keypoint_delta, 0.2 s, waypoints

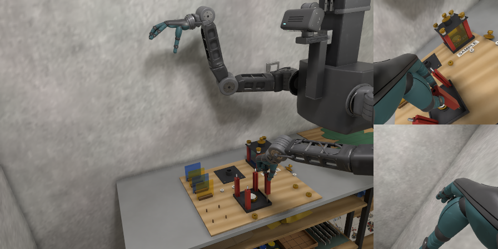R -112 121 1189, -58 81 -13, -78 -59 -19, 96, tips 15 -12 123, 21 106 124, 4 106 125, -13 107 122. L 273 672 937, -2 100 2, 27 3 -96, 5, tips 16 -33 124, 16 -60 125, 7 -45 62, -10 -43 56. Base. Camera 830, -4 39 92, 99 10 0

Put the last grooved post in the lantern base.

R500500500 L500528500499500506502500496t502482494i503517494m500500500r500501500 B500500500
